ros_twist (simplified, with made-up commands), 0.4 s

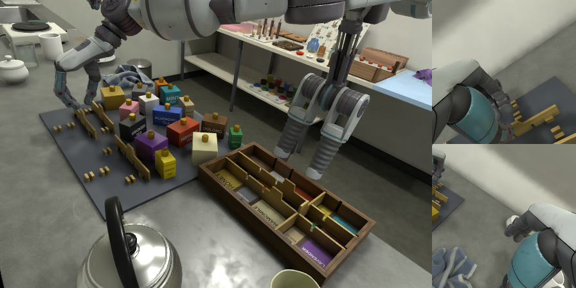R 591 -572 1163, 0 0 -100, 100 0 0, 119, tips 21 -14 152, 30 130 154, 6 130 155. L 849 -244 988, 8 1 -100, -100 0 -8, 14, tips 21 -41 153, 34 -75 155, 9 -75 154. Base. Camera 1030 478 1339, -57 -59 -56, -76 64 10

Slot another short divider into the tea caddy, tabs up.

right_twist: {linear: {x: 0.000, y: 0.000, z: 0.000}, angular: {x: 0.00, y: 0.00, z: 0.00}}
right_gripper: {position: 0.119}
right_thumb: {thumb_x: 0.000, thumb_y: 0.000, thumb_z: 0.000}
right_index: {index_x: 0.000, index_y: 0.000, index_z: 0.000}
right_middle: {middle_x: 0.000, middle_y: 0.000, middle_z: 0.000}
left_twist: {linear: {x: 0.001, y: 0.000, z: -0.009}, angular: {x: 0.00, y: 0.00, z: 0.00}}
left_gripper: {position: 0.013}
left_thumb: {thumb_x: 0.000, thumb_y: 0.000, thumb_z: 0.000}
left_index: {index_x: 0.000, index_y: 0.000, index_z: 0.000}
left_middle: {middle_x: 0.000, middle_y: 0.000, middle_z: 0.000}
cmd_vel: {linear: {x: 0.000, y: 0.000}, angular: {z: 0.000}}
